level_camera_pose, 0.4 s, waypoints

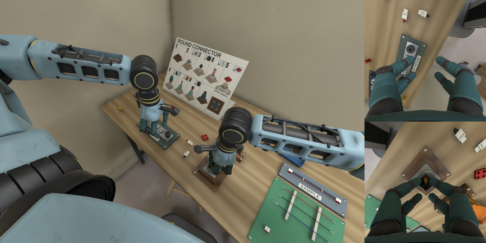R 124 478 201, 0 100 -1, -5 1 100, 14, tips 19 -15 132, 19 15 131, -19 14 131, -19 -14 131. L -94 408 312, 0 100 0, -35 0 -94, 40, tips 18 28 131, 19 -28 131, -19 -28 131, -19 28 131. Base. Camera 1356, 0 77 64, 100 0 0
R531619300500600499495501600014t500500500i500500500m500500500r500500500 L476602328500600500465500406040t500500500i500500500m500500500r500500500 B500500500

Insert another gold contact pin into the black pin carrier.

R532612301500600499496501600020t500497500i500503500m500503500r500497500 L476602328500600500465500406039
